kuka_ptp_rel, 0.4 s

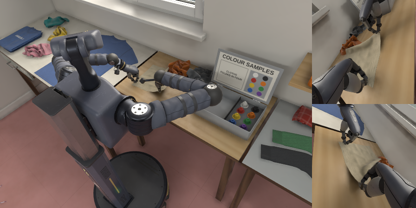R joints 82 31 -100 117 47 -57 57, 457 8 47, 0 0 -100, 74 67 0, 0, tips 15 41 123, 16 55 124, 7 45 63, -10 43 56, -22 42 51. L joints 50 69 -68 121 65 -47 9, 455 219 21, -1 0 -100, -72 69 0, 0, tips 14 -43 122, 17 -51 124, 7 -45 63, -10 -43 56, -22 -42 51. Torso joints 601. Base. Camera -259 -649 1006, 47 47 -75, 61 -79 -11

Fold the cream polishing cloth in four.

L: PTP_REL {A1 1.61, A2 0.65, A3 1.21, A4 1.04, A5 2.23, A6 -2.02, A7 -0.22}
L: SET_thumb({thumb_x -2.6, thumb_y 21.2, thumb_z 11.2})
L: SET_index({index_x -4.5, index_y -22.1, index_z 13.3})
L: SET_middle({middle_x 0.0, middle_y 1.2, middle_z 10.4})
L: SET_ring({ring_x 0.1, ring_y 3.3, ring_z 10.2})
L: SET_little({little_x 0.6, little_y 3.0, little_z 9.0})
